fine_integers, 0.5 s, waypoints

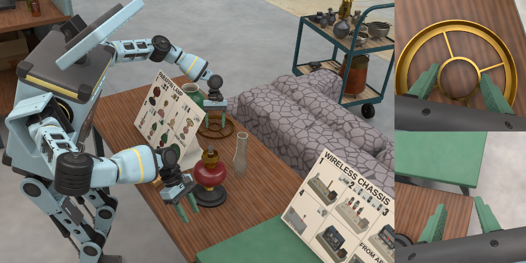R 533 -366 185, 45 -27 -85, -50 -86 1, 46. L 566 380 17, 7 -49 -87, -99 -13 -1, 67. Base. Camera 648 -1367 1257, -8 80 -59, 99 11 1
53332,-36602,18547,27851,-7452,7873,4559,56616,37959,1695,20694,-18121,5604,6669,0,0,0

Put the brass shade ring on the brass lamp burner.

53354,-36604,18558,27851,-7451,7872,4559,57305,36642,6968,20703,-18115,5607,5400,-4,2,-2
